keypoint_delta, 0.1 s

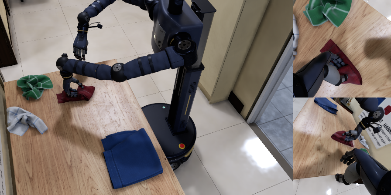R -311 1154 1373, 0 100 0, -13 0 -99, 44, tips 15 17 124, 21 76 126, 4 76 125, -12 77 122, -27 79 109. L -311 1203 1130, 67 73 15, 71 -68 16, 30, tips 15 -24 125, 22 -69 125, 4 -69 125, -13 -68 121, -28 -70 109. Base. Camera 2046, 5 74 67, 100 -6 0

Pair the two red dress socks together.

R500500500500500495501500504t500500500i500500500m500500500r500499500l500500500 L498498498497503500504497502t500499501i499501500m500501500r500500500l500500501
